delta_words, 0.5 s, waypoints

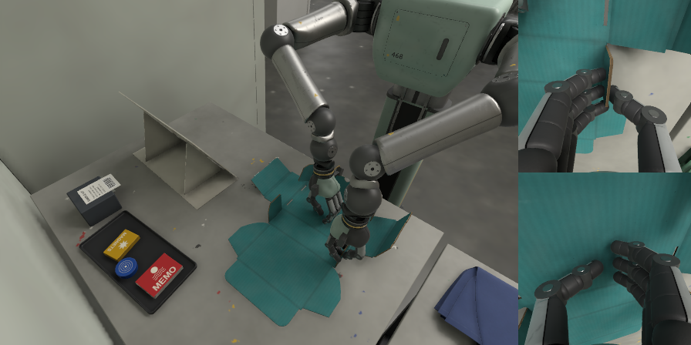R 186 764 572, 9 96 -25, 75 -23 -62, 11, tips 0 -11 139, 23 16 144, 0 18 146, -23 18 146. L 208 723 410, 0 100 1, 76 1 -65, 0, tips 0 10 145, 23 -6 147, 0 -6 147, -23 0 144. Base. Camera 1583, -2 71 71, 100 3 0

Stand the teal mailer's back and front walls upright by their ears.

R right 2 down 16 away 1 tipaway 0 open 8t500492505i500502502m500500500r500500500 L right 8 up 8 away 8 tipnear 2 tipleft 2 open 1t500488494i500509496m500509496r500499501 B500500500
